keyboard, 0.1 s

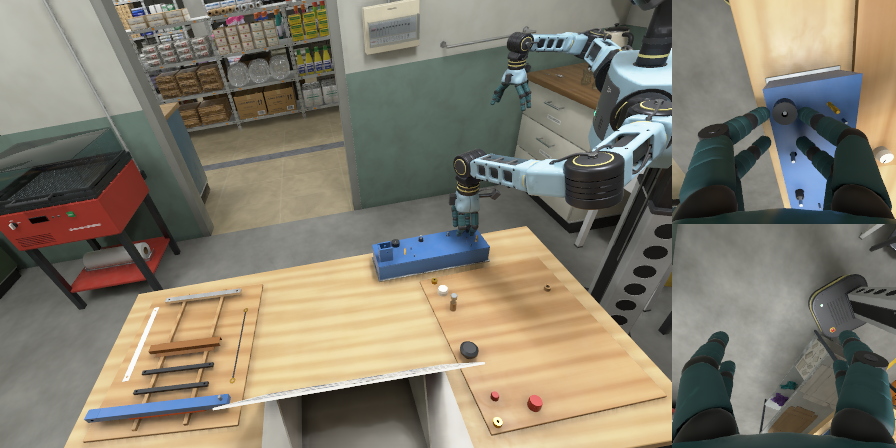R 635 531 1388, 0 100 0, 58 0 -81, 112, tips 19 -66 131, 19 66 131, -19 66 131, -19 -66 131. L 299 689 832, 0 100 0, -6 0 -100, 29, tips 19 22 131, 19 -23 131, -19 -23 131, -19 22 131. Base. Camera 770, -9 60 80, 99 14 0

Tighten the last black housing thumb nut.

L> d1 e1 x8 thumb 0 -2 0 index 0 3 0 middle 0 2 0 ring 0 -2 0
